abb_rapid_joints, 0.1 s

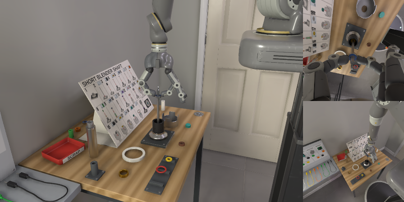R joints -32 41 -34 130 54 34 103, 450 29 981, -2 7 -100, -97 -24 0, 18, tips 0 -24 158, 30 102 174, 0 17 160, -30 95 177. Torso joints 949. Base. Camera 155 885 1326, 33 -87 -38, -94 -35 -1
MoveAbsJ [-31.9,41.4,-33.5,129.8,53.9,33.9,103.3], vmax, fine, tool0;
g_MoveTo 17.9;
Set_thumb [0.0,-23.7,158.4];
Set_index [30.3,101.6,174.2];
Set_middle [0.0,17.5,159.8];
Set_ring [-30.3,94.5,176.7];
Set_torso [949.1];
Set_base [0.0,0.0,0.0];

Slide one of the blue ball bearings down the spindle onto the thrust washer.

MoveAbsJ [-20.8,45.6,-29.4,126.4,56.9,44.7,88.4], vmax, fine, tool0;
g_MoveTo 2.7;
Set_thumb [0.0,-18.8,156.1];
Set_index [30.3,107.6,170.0];
Set_middle [0.0,10.8,156.8];
Set_ring [-30.3,94.4,176.7];
